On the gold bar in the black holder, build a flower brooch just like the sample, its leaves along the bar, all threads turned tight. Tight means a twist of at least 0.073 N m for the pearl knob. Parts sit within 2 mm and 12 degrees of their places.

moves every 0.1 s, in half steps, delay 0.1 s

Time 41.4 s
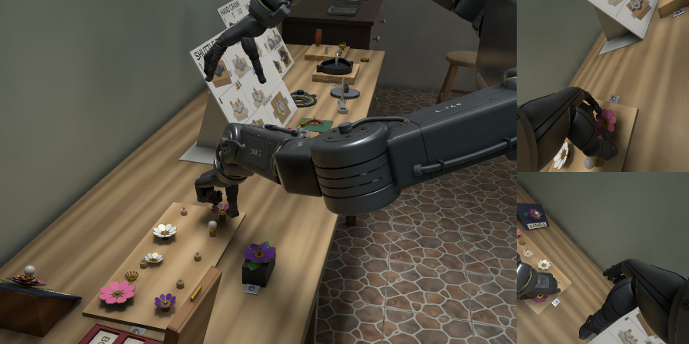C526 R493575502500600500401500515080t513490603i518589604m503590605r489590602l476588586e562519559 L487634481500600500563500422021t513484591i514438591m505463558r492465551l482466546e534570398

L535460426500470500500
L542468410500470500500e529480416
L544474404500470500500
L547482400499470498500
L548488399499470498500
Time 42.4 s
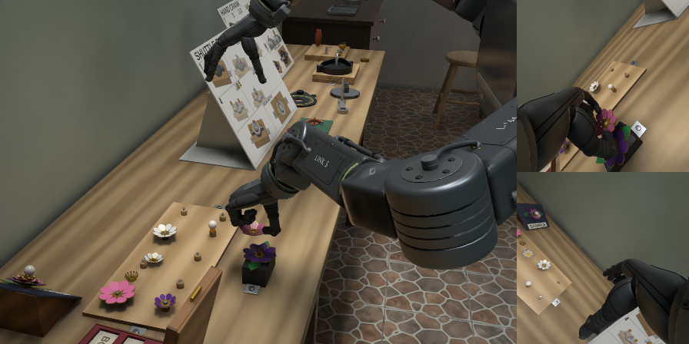C526 R493574501500600500401500515080t513490603i518589604m503590605r489590602l476588586e562519559 L503625447499600500590501457021t513484590i514438591m505463558r492465551l482466546e550566366

L511514483499476498500
L506512494500484500500
L503506501
hold
hold
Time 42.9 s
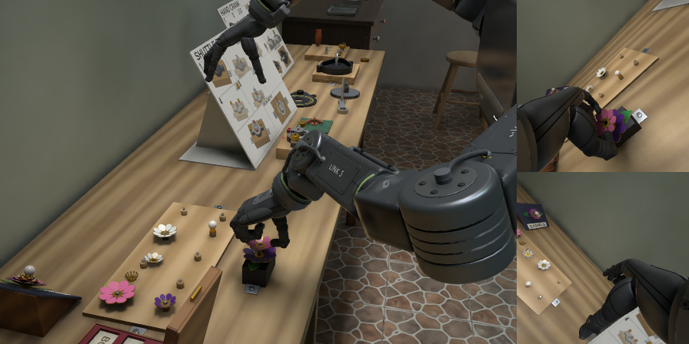C526 R493575501500600500401500515080t513490603i518589604m503590605r489590602l476588586e562519559 L505627442500600500596500472021t513484590i514438591m505463558r492465551l482466546e553567365

hold
L501500502
L501502502
L501506502
L503510501
L503512501
L503512501
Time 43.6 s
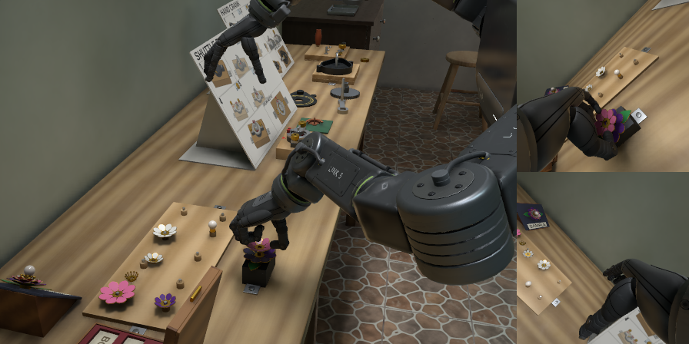C526 R493575501500600500401500515080t513490603i518589604m503590605r489590602l476588586e562519559 L505628442500600500596500472021t513484590i514438591m505463558r492465551l482466546e552568365

L501512502
L501512502
L503510501
L503506501
Le494496506
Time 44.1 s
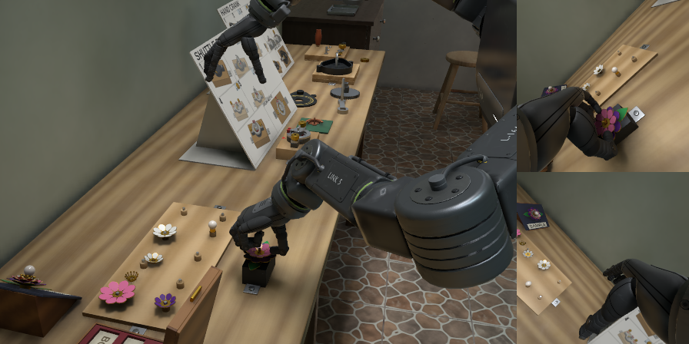C526 R493575501500600500401500515080t513490603i518589604m503590605r489590602l476588586e562519559 L505631442500600500596500472021t513484590i514438591m505463558r492465551l482466546e552569366

hold
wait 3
Lt500499500i500503500
Lt500501500i500499500m500500502r500500501l500500501
Lt498504500i499495500m500500504r500501503
Lt499505500i499493500m500500504r500501504
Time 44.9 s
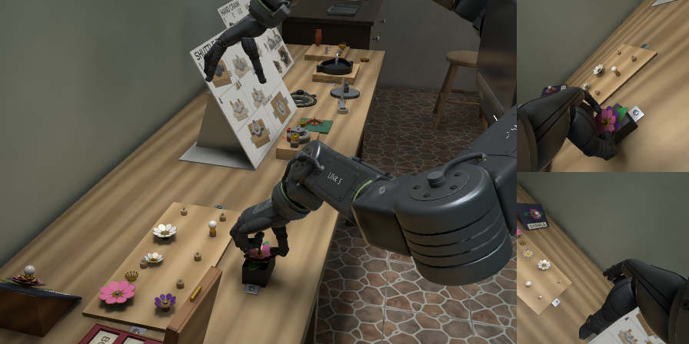C526 R493575501500600500401500515080t513490603i518589604m503590605r489590602l476588586e562519559 L505631442500600500596500472021t513484590i514438591m505464558r492465551l482466547e552569366

Lt499505500i499493500m500500503r500501503l500500501
Ll500500501
Lt501503500l500500501
Ll500501502
Lt501502500
L502498499
